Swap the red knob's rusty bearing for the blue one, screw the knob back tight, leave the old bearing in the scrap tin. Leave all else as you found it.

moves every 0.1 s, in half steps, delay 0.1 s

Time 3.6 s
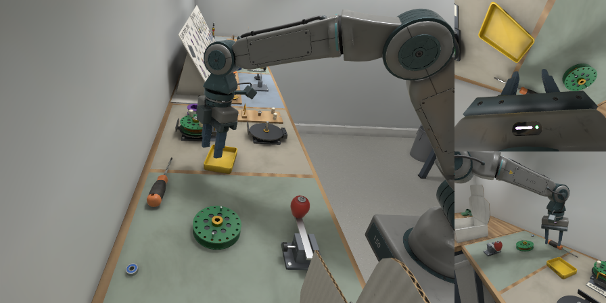C533 R492600398490599494560501420048e579523371

R428516448516434514500
R430514448516438514500
R436512449514442512500
R442510450514448510500
R449508455512452510500
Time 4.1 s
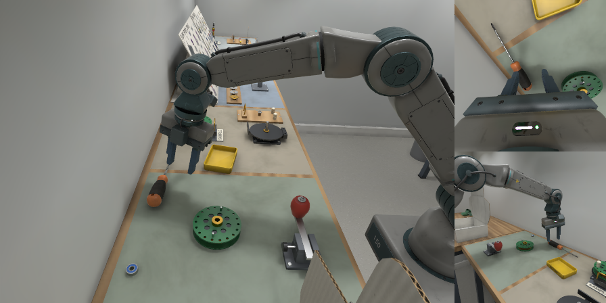C533 R473603384481598501593518469048e569531368

R460506462509462509500
R470504472507472507500
R481504481505482505500
hold
hold
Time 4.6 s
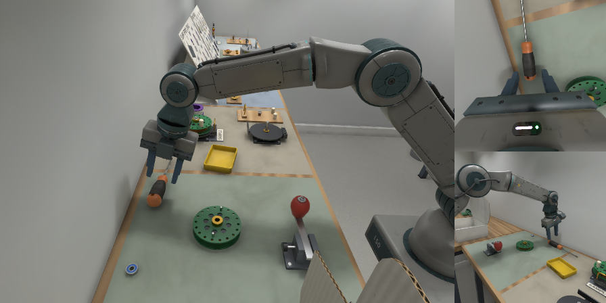C533 R466605377476597502597524493048e566534366

hold
R498502500
R494516499
R488534498
R483550496
R484552498
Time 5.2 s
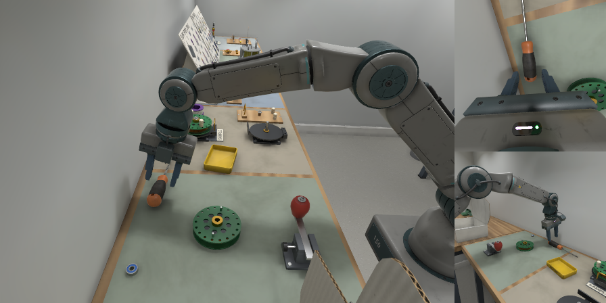C533 R465608377476597502597524492048e565535366

R488544500
R492532501
R496518501
hold
hold
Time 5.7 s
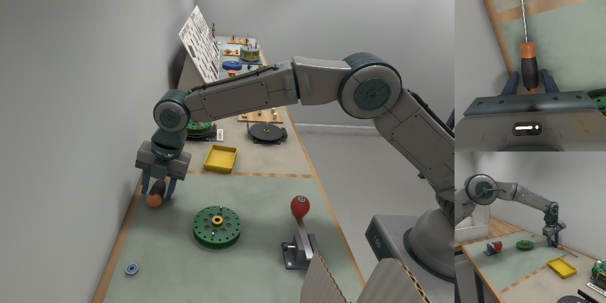C533 R462618377476597501597524492048e561540367

R500498500500500500460
R500498500500500500460
R500500500500500500461
R500500500
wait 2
R502494500500498500500
R506488501500496500500
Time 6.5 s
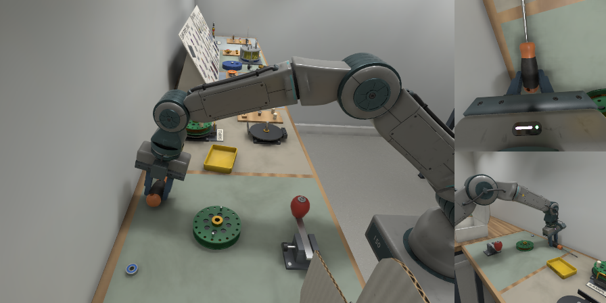C533 R462618377476597502597524492033e561540367

R516486502500490500500e514482500
R524488500498484500500e521476503
R528496500498480500500
R529504502498480500500
R522512501498484500500
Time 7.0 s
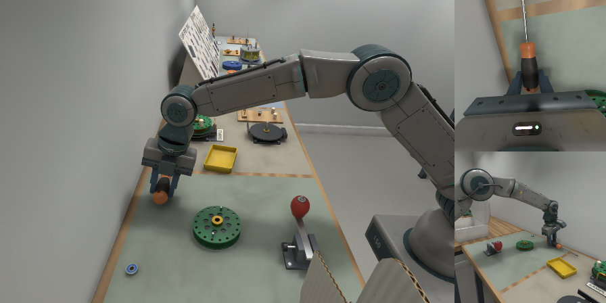C533 R466615377476597498597524502033e564536368

R512510500500492500500
R504510499
R500506500
hold
hold
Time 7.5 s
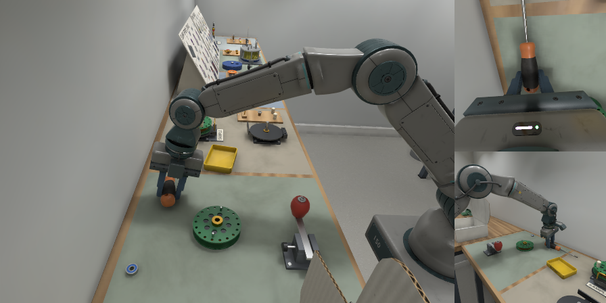C533 R469618377476597496597524509033e566534369

R500504500498500498512
hold
hold
hold
R500490500
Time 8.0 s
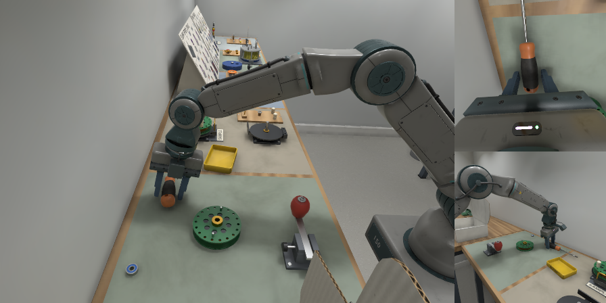C533 R469618377476597496597524509045e566535369

R500470502
R502450502502500502500
R502444500506500501500
R502456498512502498500
R500476498519504495500
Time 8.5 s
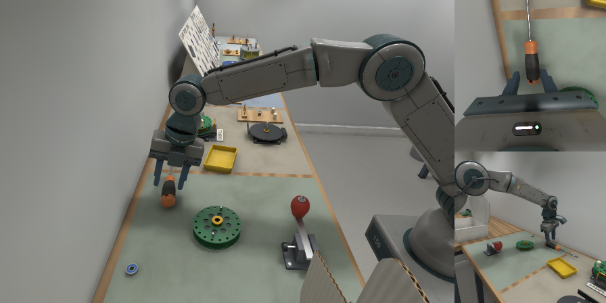C533 R469609377476597498597524509045e568532368

R500496498525506494513
R500502498531506493500
R502502498535504493500
R502502498537504492500
R502502498537504492500
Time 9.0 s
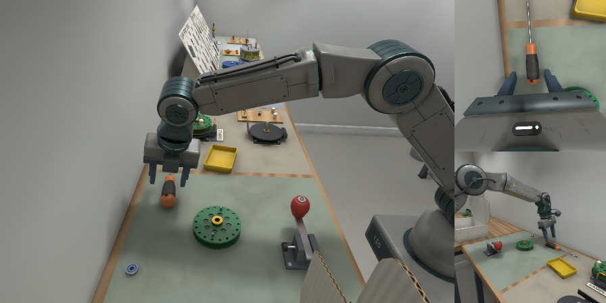C533 R470607377482596523598516510058e566533358

R500500498537504492500
R499498496537504492500
R499498496535502493500
R499498496535502493500
R500498498534502495500
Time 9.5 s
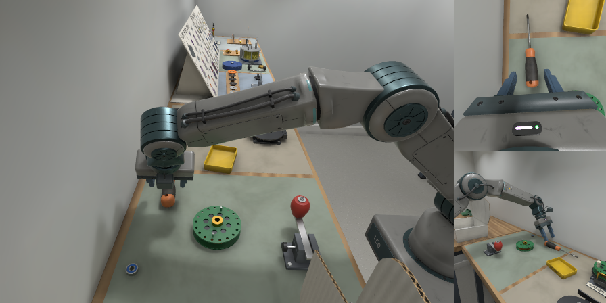C533 R469607376489584553599506511058e562539345

R499498496528500496500
R500498498520500497500
R500498500512500498500
R500500500506500499500
hold
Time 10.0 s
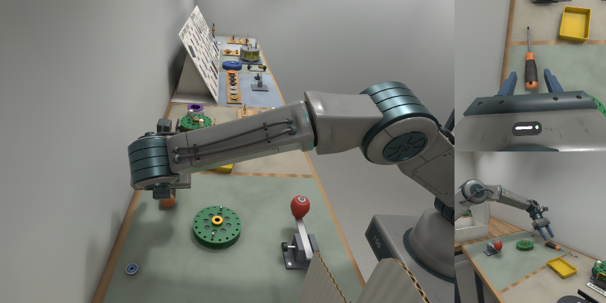C533 R469607375492573567599501511058e560544338

hold
hold
R501516506
R499532510
R500544514500500498500
R498546514
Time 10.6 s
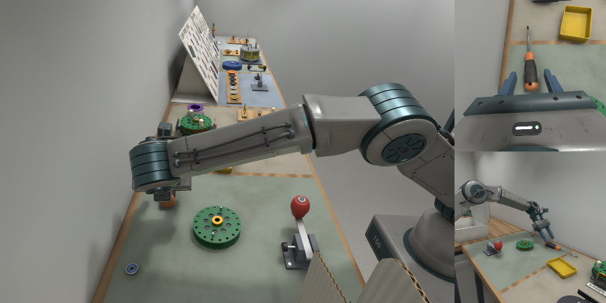C533 R469609376492573568599500511058e559545338

R500538514
R499528510
R501514504
hold
hold
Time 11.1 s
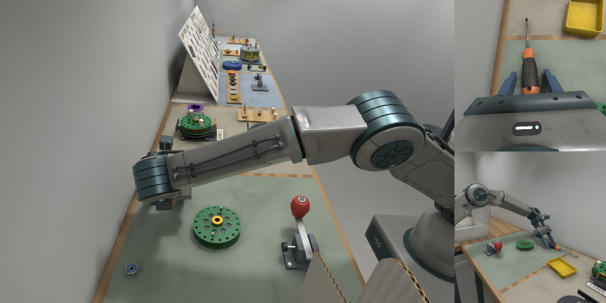C533 R469618379493573568599500511058e557548338

R500500500500500500460
R500500500500500500460
R500500500500500500460
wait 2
R500498500500500500467
hold
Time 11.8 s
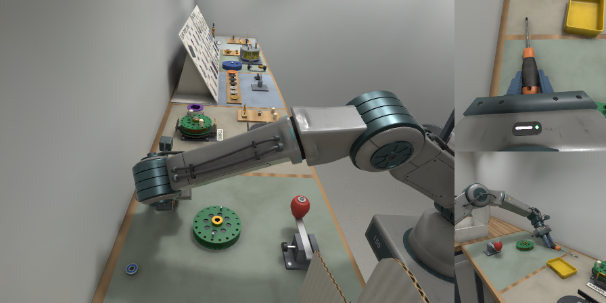C533 R469618379493573568599500511033e557548338

hold
hold
R502476500498500500500
R507452495496502501500
R526432482484504498500
R544430467473506498500
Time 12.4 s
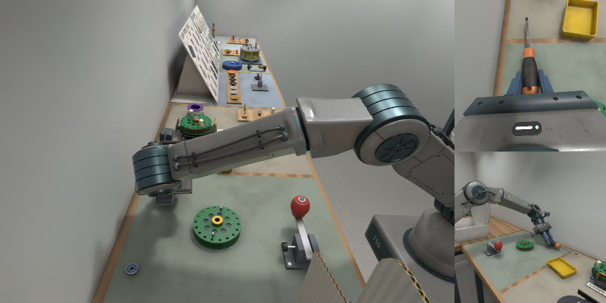C533 R470612378493575566599500510033e558545339

R555426461465506497500
R557426463461506498500
R558426467461508496500
R558428471461508496500
R558430471461508498500
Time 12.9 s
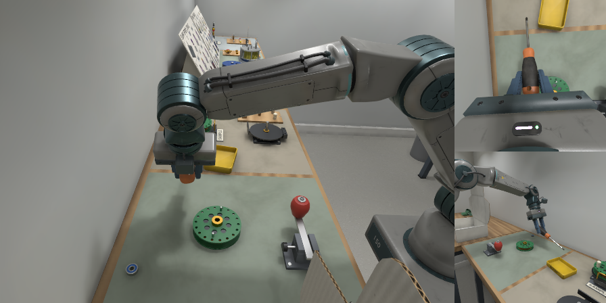C533 R484594369498592540600501504033e571529346

R559430475461506498500
R562432481461508498500
R560434485461508498500
R561438487460508500500
R561438489460506502500
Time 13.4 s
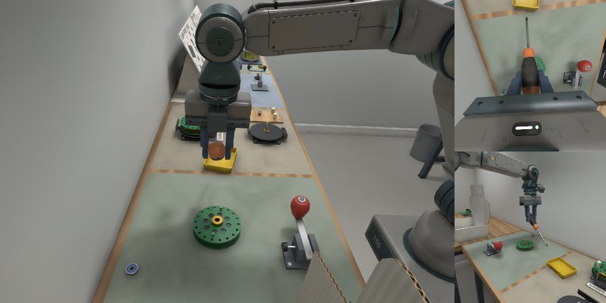C533 R499577363500600507600500498033e585517355

R564442493462508502500
R564446495462508500500
R566450498462508500500
R567450500462506502500
R569452502462506504500
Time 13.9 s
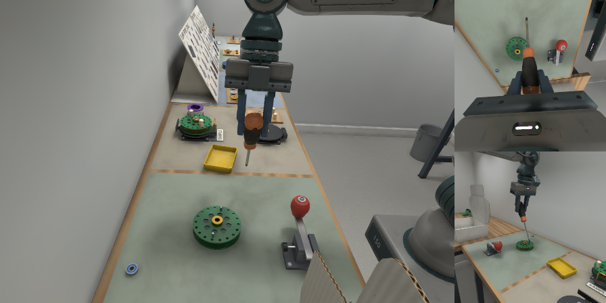C533 R515563361497596473600500491033e602509361

R569458502462506504500
R569462504460508504500
R571464504462508504500
R569470504464506503500
R563478505468504503500
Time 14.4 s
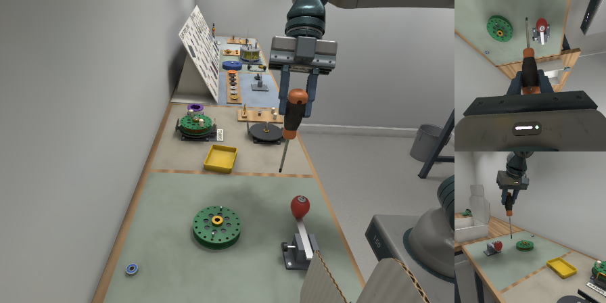C533 R533553362491581443599501485033e619504362

R543494504476504504500
R527506502486502502500
R512510500
hold
hold
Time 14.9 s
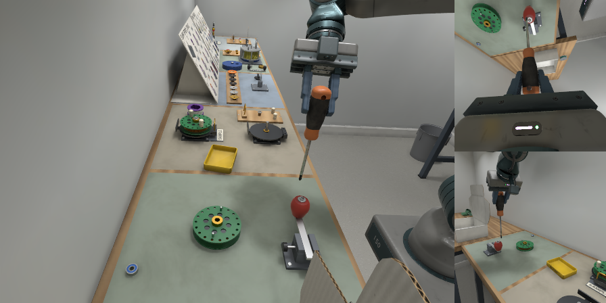C533 R542552362488572431598500483033e626503361

hold
R502506488
R504514473498502500500
R503514467
R504512473
hold
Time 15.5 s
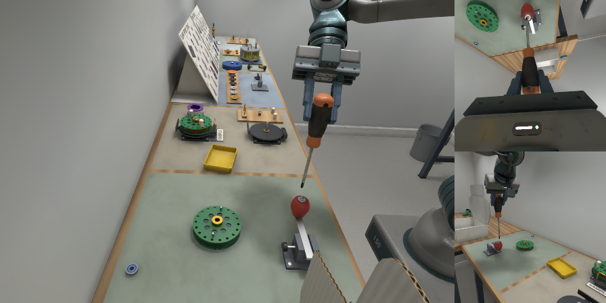C533 R542554358487571431598500482033e628503360

R501502496
hold
R500500500
hold
R500502498
R499504496
R501506496
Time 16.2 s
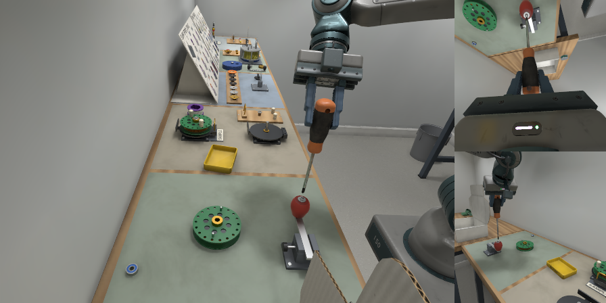C533 R543556356487571431598500482033e629503360

R501508496
R499508496
R499508496
R500508498
R500508500
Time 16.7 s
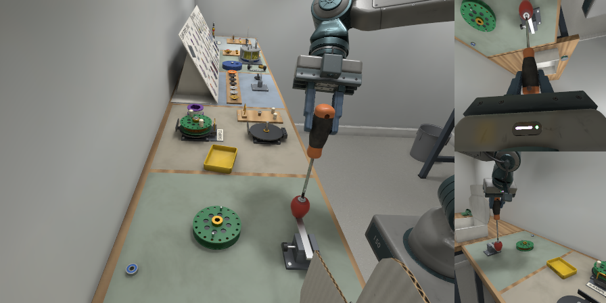C533 R543558355487571431598500482033e629503360

R500508500
R500508500
R500500500
hold
hold
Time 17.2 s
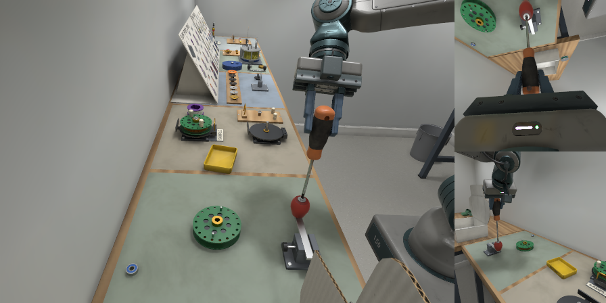C533 R543558355487571431598501482033e629503360

hold
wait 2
R500502500498492498500
R500506500498482498500
R500506500500472498500
R502506500500466500500
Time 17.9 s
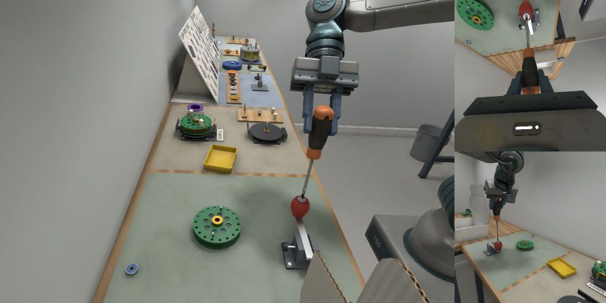C533 R542558355493571430599500490033e627503360

R502506500500464500500
R502506500500464500500
R502506500500474500500
hold
hold
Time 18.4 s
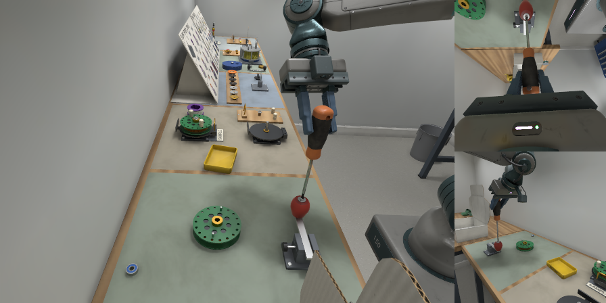C533 R543558355510571430599500514033e617505363

hold
R500506498500490500500
R500506500500482500500
R500506500500472500500
R502506500500464500500
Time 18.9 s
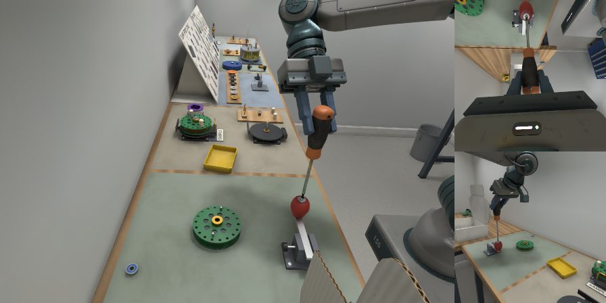C533 R543558355515571431598500522033e615505364

R502506500502460500500
R502506500500460500500
R502506502500460500500
R500504502500462500500
R500488500502476500500
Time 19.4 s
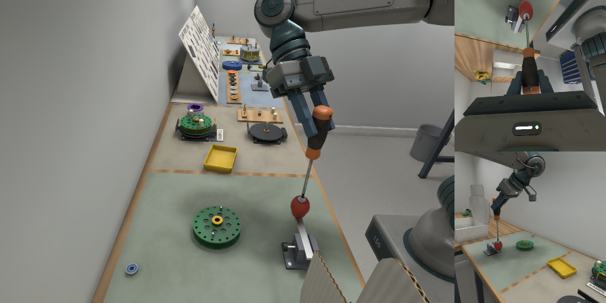C533 R543558355538571440585500553033e606508365

R498472500502490502500e498502512
R490472503509502507500e510498513
R481490507516506512500e511496504
R469510507522510515500
R462520506527512518500
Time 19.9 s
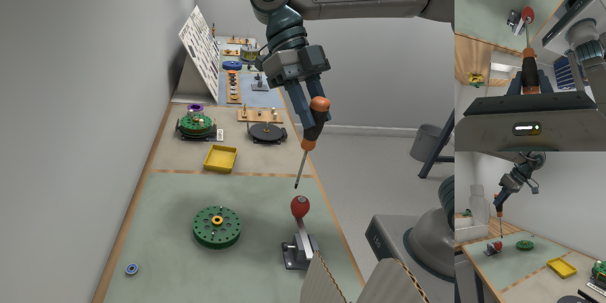C533 R540555356536577448582500557033e604509367

R457528508531514520500
R455532509534514521500
R451536507533512519500
R449538508533512519500
R445542508533514517500
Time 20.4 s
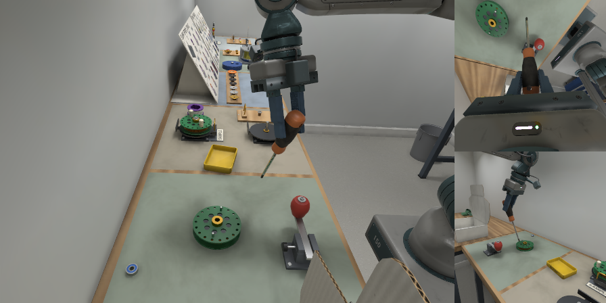C533 R529563358518593469588499547033e606508364

R443544509535514517500
R441548511535514517500
R437552511535512515500
R435554514535512515500
R432556516536514513500
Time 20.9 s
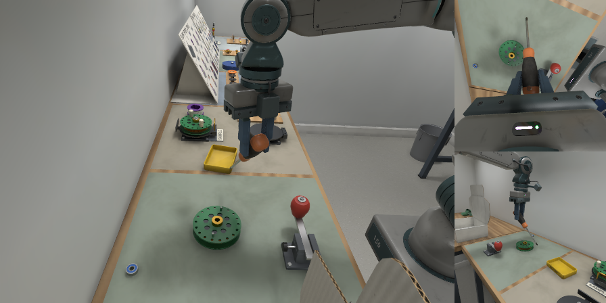C533 R514575361502600497593499536033e601509361

R430558519536514513500
R426560521536514513500
R425562523536512513500
R423564526538512511500
R422566530538514509500
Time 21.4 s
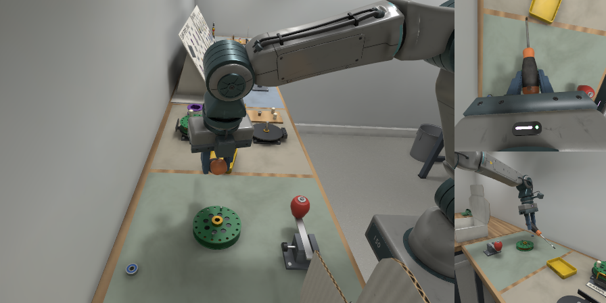C533 R495589366493596529597500525033e587516356

R418568534538514509500
R419568538538514509500
R421568540538512509500
R429566539533512505500
R444562533527510504500
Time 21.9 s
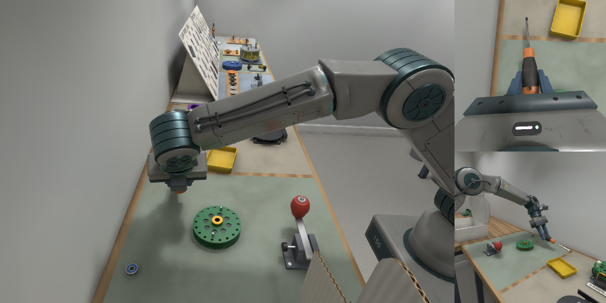C533 R475606375492581558599500513033e566534347

R469554521
R489542508
R501526504502500502500
R500516502
R500508500
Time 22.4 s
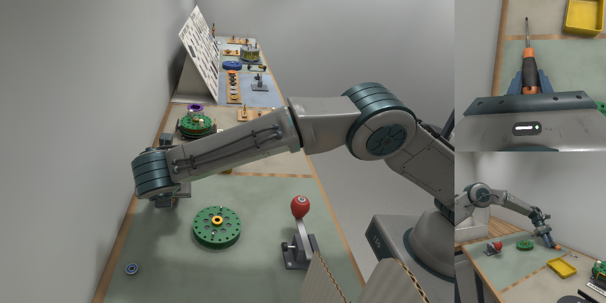C533 R469618379493575566600500510033e557547344

hold
hold
R500502500498500498512
hold
hold
